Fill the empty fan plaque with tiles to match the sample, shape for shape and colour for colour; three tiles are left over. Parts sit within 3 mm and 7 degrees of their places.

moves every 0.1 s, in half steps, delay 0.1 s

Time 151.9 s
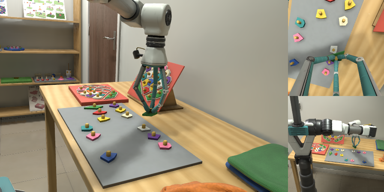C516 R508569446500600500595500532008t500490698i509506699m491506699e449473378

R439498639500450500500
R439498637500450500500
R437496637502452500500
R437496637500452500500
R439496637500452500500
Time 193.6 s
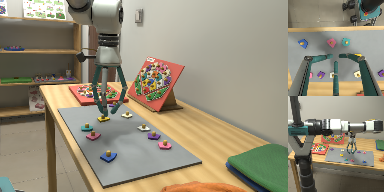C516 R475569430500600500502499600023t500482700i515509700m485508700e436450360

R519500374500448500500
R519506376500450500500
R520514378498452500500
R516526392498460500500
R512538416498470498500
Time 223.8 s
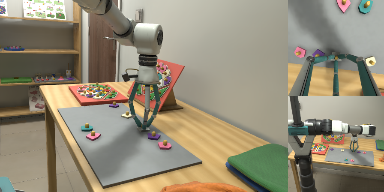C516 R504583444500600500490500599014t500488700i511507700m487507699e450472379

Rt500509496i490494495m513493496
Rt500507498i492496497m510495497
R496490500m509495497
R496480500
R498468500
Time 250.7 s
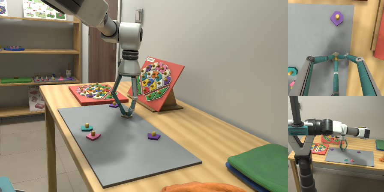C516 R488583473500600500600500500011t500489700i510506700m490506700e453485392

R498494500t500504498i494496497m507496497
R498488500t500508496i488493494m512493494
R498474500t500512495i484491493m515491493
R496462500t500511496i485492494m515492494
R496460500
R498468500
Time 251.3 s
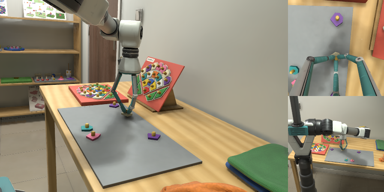C516 R488580473500600500600500500008t500490699i509505699m491505699e453483391

R498478500
hold
hold
hold
hold
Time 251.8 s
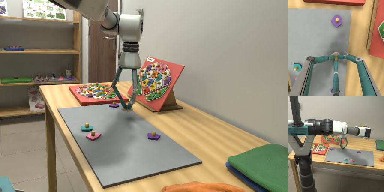C516 R488576473499600500600501500008t500490699i509505699m491505699e453482391

R496488502500494498500
R494478504500486498500
R486468516502472498500
R477464530502462500500
R463466549500454500500
R451472563500450500500
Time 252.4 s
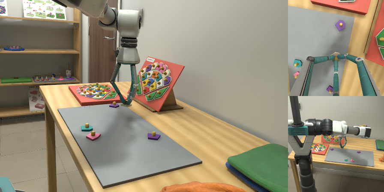C516 R486572476500600501599500515008t500490699i509505699m491505699e454481391

R445480573500450500500
R444486577500450500500
R442492577500450500500
R442496577500450500500e513518558
R442496577500450500500
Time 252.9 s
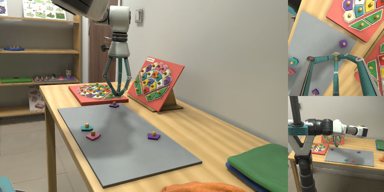C516 R476569490500600500588500548008t500490699i509505699m491505699e456485400

R442496577500450500500
R442496577500450500500
R442498579500450500500t500510497i484493494
R442498579500450500500
R442498579500450500500
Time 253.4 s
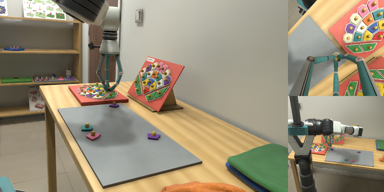C516 R464569506500600500565500576008t500490699i509506699m491505699e459489413

R442498577500450500500
R442498577500450500500
R442496577500450500500e502506574
R442496577502450500500e502502576
R442498577502450500500
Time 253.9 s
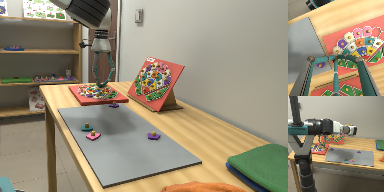C516 R453569522499600500535500594008t500491699i509506699m491505699e459492429

R442498577502450498500
R442498577500450498500
R444496577500450498500
R444498577500450500500
R442498577500450500500
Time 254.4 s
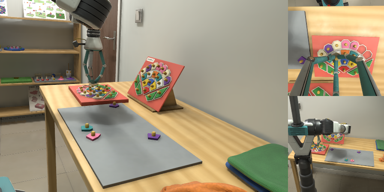C516 R442569537500600500501500600008t500491699i509506699m491505699e458493445

R442500577502450500500
R442502577502450500500
R442508577500452500500
R444510575500456500500
R453520563500466500500
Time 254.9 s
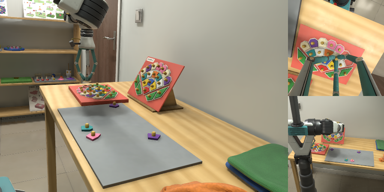C516 R431570553499600500466500594008t500491699i509506699m491505699e453493462

R463526547502478500500e477502546
R479526526502488500500
R488520512
hold
R496504502
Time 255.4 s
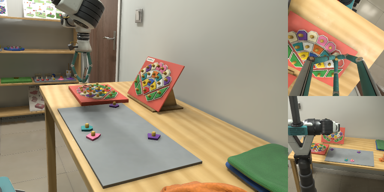C516 R425575561499600500454499589008t500491699i509506699m491505699e449493472

Rt500509497i485492494m516493494
hold
hold
R498504498
R498508496500498498500
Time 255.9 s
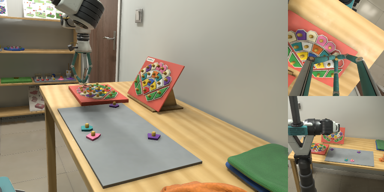C516 R425575561499600501454499589008t500491699i509506699m491506699e448494472

R498516496
R496520498
R496522498500498500500
R498518500
R500514500
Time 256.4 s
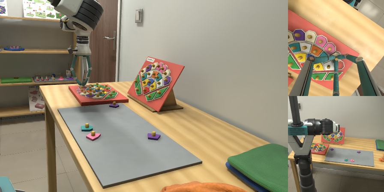C516 R425579560500600501453499588008t500491699i509506699m491506699e448495471

R498510500
R496506500
R496504500
hold
hold
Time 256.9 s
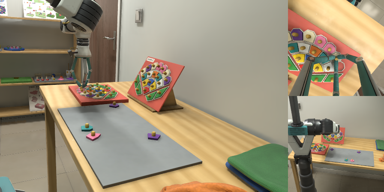C516 R425581560500600501453499588008t500491699i509506699m491506699e447496471

Rt500507498i489494496m511494496
Rt500502499i496498499m504498499
Rt500499500i501500500m499500500
Rt500499500i501501500m499501500
Rt500498500i502501500m498501500
Rt500498500i502501500m498502500
Rt500495500i505503500m495503500
Ri505503500m494503500
Rt500496500i505503500m494503500
Rt500497500i504502500
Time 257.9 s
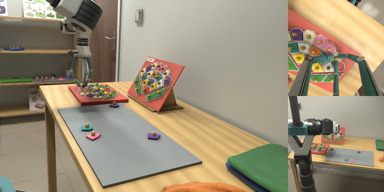C516 R425581560500600501453499588019t500485699i514508699m486508699e447496471

R498496500t500497501i503502501m497501501
R498486500498500500500t500499500i501501500m499500500
R500472498t500505499i493496498m506497498
R510452486498500498500t500510497i487493496m512493496
R525440467t500510497i486492496m514492496
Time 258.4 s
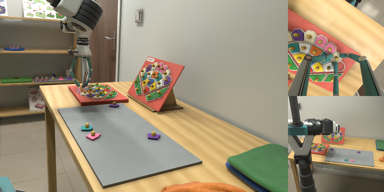C516 R425580560499600500453500588023t500483699i516509699m484509699e447496471

R547442441t500495501i504502502m496502502
R564454419
R576470404t500492503
R582482398m497502501
R582492396e538476389
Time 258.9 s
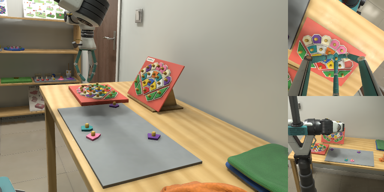C516 R435570549500600500453500588021t500483699i514508699m485508699e455491459

R582496394e532474389
R582498394
R584498394
R584500394
R584502394
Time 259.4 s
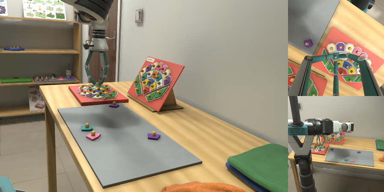C516 R452569527500600500453500588022t500483700i515509699m485509699e461486437

R582510396
R578518400
R564532417
R547542439
R525542465
